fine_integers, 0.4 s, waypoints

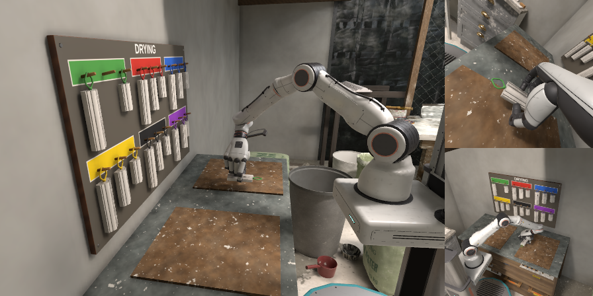R 531 -309 828, 1 6 -100, 14 99 6, 25, tips 23 35 154, 24 98 156, 9 63 90, -14 58 81, -31 59 73. Base. Camera 505 857 1382, 9 -94 -32, -100 -9 -1
53138,-30874,82785,2225,31295,955,2481,2328,3463,15437,2359,9838,15618,920,6308,9043,-1423,5824,8104,-3061,5888,7314,0,0,0

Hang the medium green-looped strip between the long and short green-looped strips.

54889,-28003,88883,5582,30534,4321,1000,2398,4336,15163,2451,8965,15286,919,6389,8927,-1458,6065,7987,-2995,5877,7292,1,10,0
